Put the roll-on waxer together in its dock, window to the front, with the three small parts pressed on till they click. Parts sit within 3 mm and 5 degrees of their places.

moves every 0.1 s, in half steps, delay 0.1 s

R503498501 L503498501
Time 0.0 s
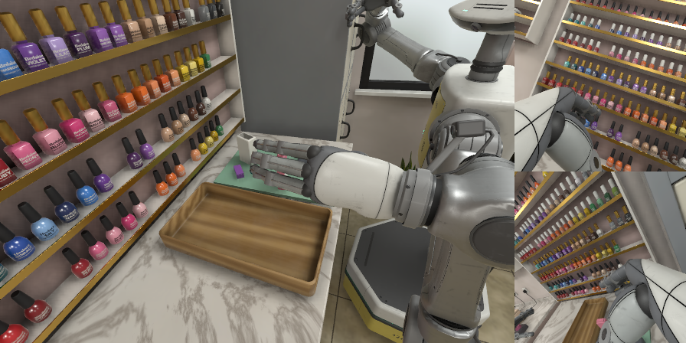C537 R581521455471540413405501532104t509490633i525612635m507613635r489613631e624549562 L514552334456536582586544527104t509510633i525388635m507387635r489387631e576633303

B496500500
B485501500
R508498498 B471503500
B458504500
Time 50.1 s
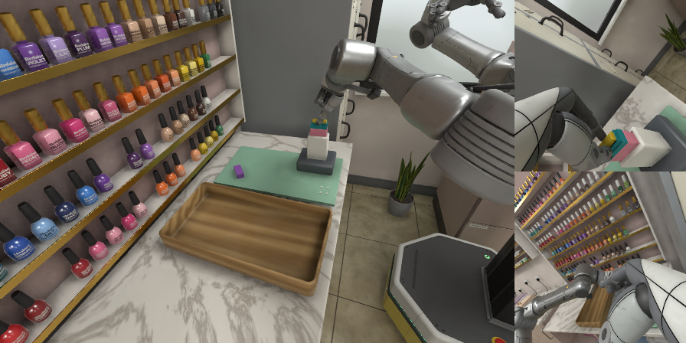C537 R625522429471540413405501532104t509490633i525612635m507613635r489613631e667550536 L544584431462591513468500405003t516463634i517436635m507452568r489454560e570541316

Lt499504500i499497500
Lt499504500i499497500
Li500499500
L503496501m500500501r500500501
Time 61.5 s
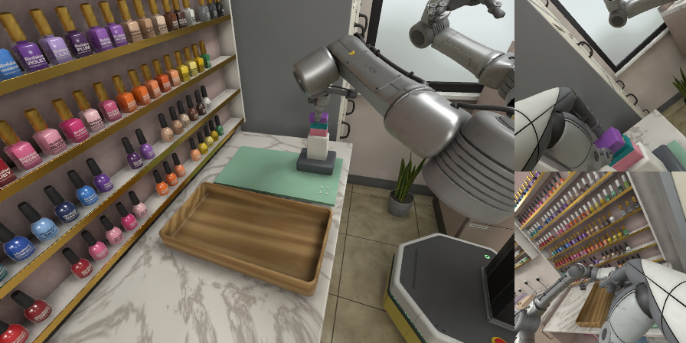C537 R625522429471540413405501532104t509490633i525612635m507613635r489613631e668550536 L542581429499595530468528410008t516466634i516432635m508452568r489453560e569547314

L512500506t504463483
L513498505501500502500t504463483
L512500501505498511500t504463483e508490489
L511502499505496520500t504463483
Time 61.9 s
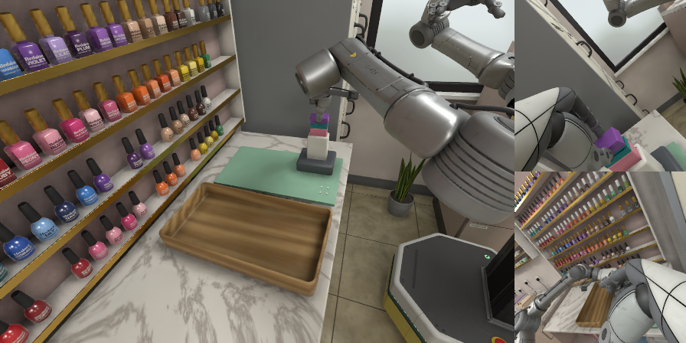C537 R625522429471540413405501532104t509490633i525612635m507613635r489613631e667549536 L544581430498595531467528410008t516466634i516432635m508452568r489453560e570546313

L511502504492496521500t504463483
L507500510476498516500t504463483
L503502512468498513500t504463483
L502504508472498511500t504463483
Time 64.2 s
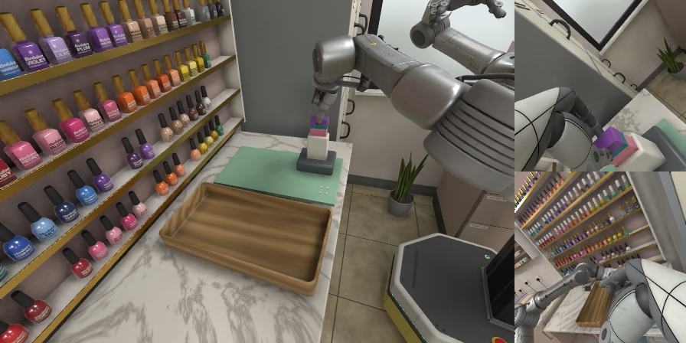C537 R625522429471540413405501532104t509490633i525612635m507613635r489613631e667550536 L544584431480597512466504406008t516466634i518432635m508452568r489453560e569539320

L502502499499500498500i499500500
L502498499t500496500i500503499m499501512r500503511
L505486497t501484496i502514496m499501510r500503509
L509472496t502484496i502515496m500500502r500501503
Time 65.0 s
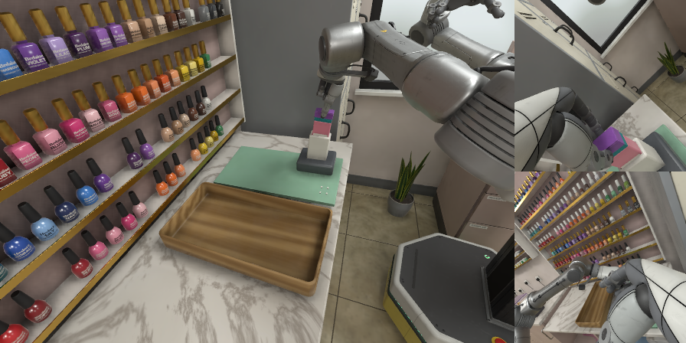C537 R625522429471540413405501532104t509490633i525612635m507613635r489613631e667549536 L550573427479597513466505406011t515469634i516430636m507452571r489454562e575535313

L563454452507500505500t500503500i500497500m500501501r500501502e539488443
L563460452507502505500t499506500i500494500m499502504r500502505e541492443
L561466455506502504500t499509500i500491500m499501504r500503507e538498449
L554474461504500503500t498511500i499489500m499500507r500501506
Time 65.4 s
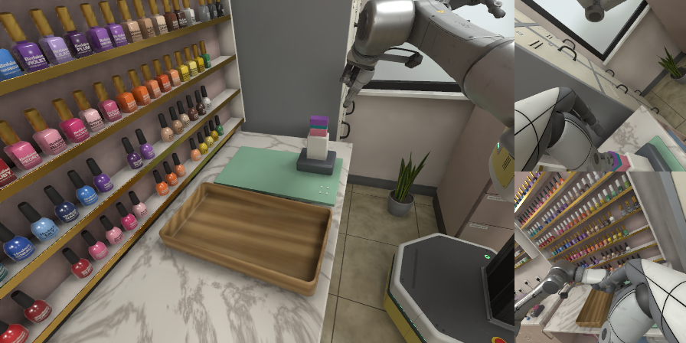C537 R625522429471540413405501532104t509490633i525612635m507613635r489613631e667550536 L563564417474595518465509407018t515474634i517425636m507453573r489455565e584534300

L540484472503500501500t498511500i499489500m500500506r500501505
L525494483t498511500i500489500m500500505
L512498492t498511500i500490500
L505498497t498511500i500490500
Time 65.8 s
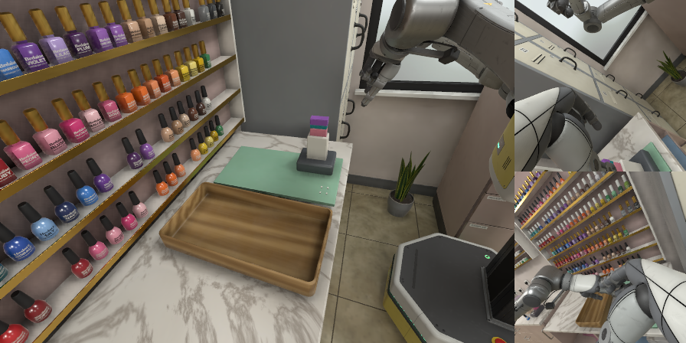C537 R625522429471540413405501532104t509490633i525612635m507613635r489613631e667550536 L570561412473594520465510407039t512487634i516411636m507453579r489457571e587534295

Lt498511500i500489500
Lt498511500i500489500
Lt498510500i500489500
Lt498510499i500490499
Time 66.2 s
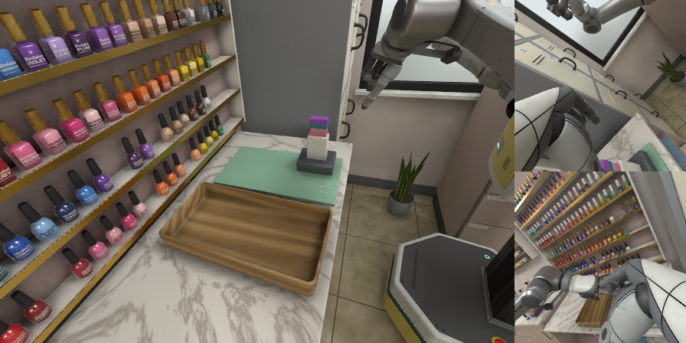C537 R625522429471540413405501532104t509490633i525612635m507613635r489613631e667550536 L570561412473594520465510407058t510500634i516398636m507453580r489457571e587534295

hold
hold
hold
hold
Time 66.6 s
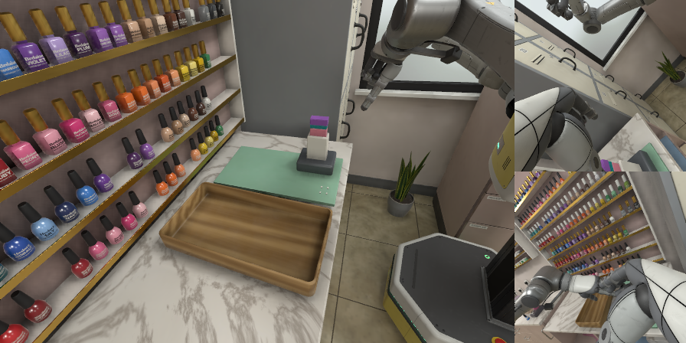C537 R625522429471540413405501532104t509490633i525612635m507613635r489613631e667550536 L570561412473594520465510407072t509510633i516390635m507453580r489457571e587534295

hold
hold
hold
hold
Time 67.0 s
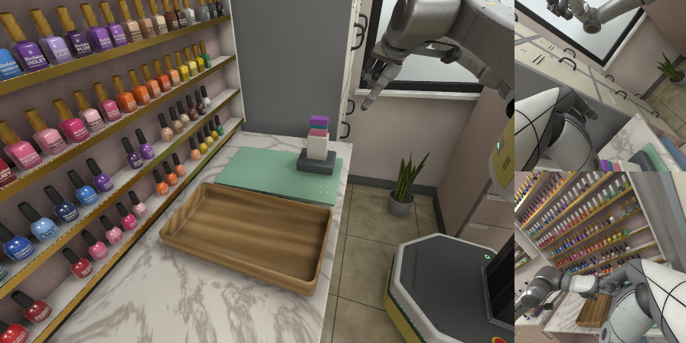C537 R625522429471540413405501532104t509490633i525612635m507613635r489613631e667550536 L570561412473594520465510407072t509510633i516390635m507453580r489457571e587534295

hold
hold
hold
hold
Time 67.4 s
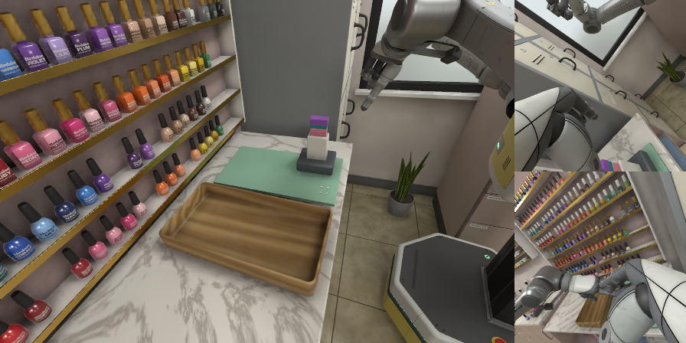C537 R625522429471540413405501532104t509490633i525612635m507613635r489613631e667550536 L570561412473594520465510407072t509510633i516390635m507453580r489457571e587534295

done
